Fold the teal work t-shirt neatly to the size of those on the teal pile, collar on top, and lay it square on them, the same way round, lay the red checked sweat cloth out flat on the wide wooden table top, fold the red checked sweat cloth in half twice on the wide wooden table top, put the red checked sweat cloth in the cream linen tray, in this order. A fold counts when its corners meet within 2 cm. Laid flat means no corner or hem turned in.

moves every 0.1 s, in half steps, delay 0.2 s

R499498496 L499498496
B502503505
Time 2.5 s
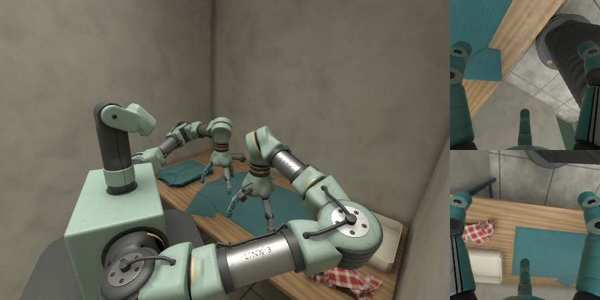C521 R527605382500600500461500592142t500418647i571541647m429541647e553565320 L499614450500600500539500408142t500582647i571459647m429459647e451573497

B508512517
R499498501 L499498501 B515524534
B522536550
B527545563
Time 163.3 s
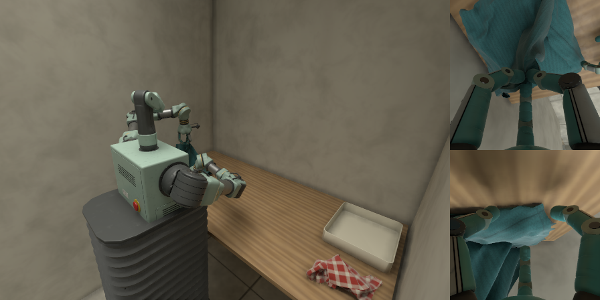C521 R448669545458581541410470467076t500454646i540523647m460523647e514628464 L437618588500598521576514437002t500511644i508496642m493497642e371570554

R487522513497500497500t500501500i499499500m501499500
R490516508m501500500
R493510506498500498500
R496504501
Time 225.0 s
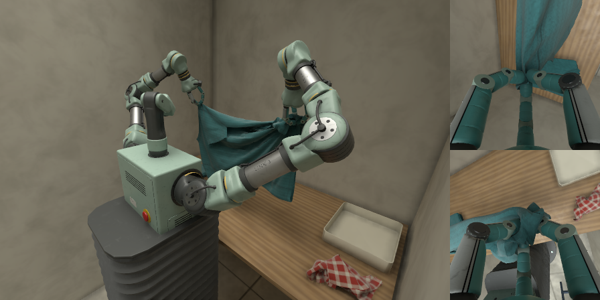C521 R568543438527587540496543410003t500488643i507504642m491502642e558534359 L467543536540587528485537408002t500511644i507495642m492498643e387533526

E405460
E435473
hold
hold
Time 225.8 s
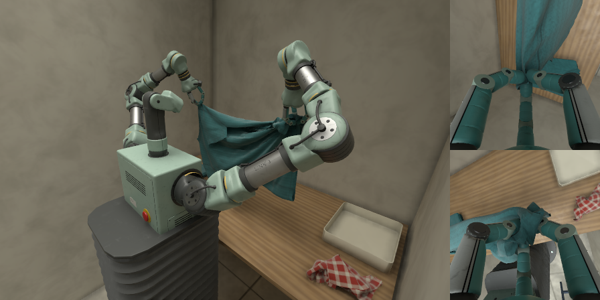C521 R568543438527587540496543410003t500488643i507504642m491502642e558534359 L467543536540587528485536408002t500511644i507495642m492498643e387533526

hold
hold
hold
hold
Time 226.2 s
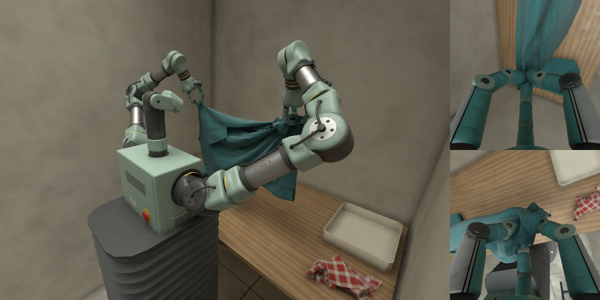C521 R568543438527587540496543410003t500488643i507504642m491502642e558534359 L467543536540587528485536408002t500511644i506495642m492498643e387533526

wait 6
R500498494503500503500
R503498492504500504500 L497498500
R507498487508500509500 L496498501
R509496486510500510500
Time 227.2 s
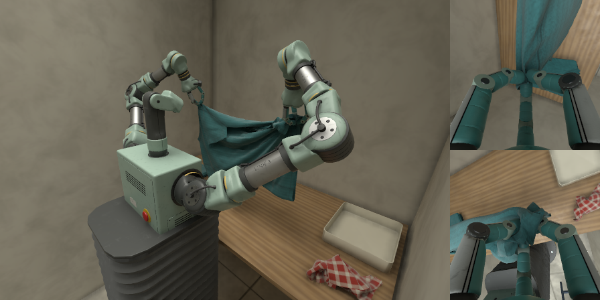C521 R568543438527587540496543410003t500488643i507504642m491502642e558534359 L467543536540587528485536408002t500511644i506495642m492498643e387533526

R510496485511502512500 L496496501
R510496485511502512500 L496496501
R509496486510500510500 L494496503
R507498487510500507500
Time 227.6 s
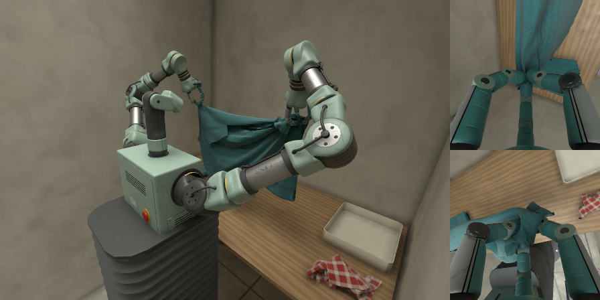C521 R569543437523587545493547412003t500488643i507504642m491502642e560537357 L467543537540587528485536408002t500511644i506495642m492498643e387533526

Rt500520488
hold
Rm525488481
hold
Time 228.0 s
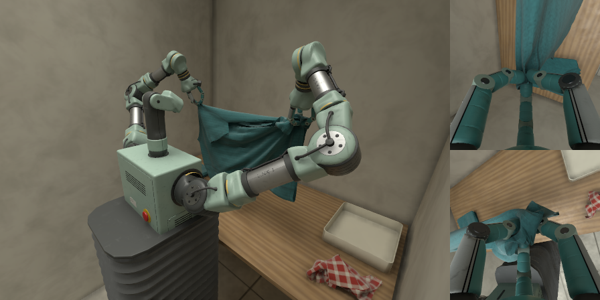C521 R571543435519585549491551415003t500488643i507504642m491502642e561540354 L467543537540587528485536408002t500511644i506495642m492498643e387533526

hold
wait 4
R482498481499500501500 L479498481499500499500
R463498464 L464498462494500497500
R441498443497500503500 L442500439493500496500
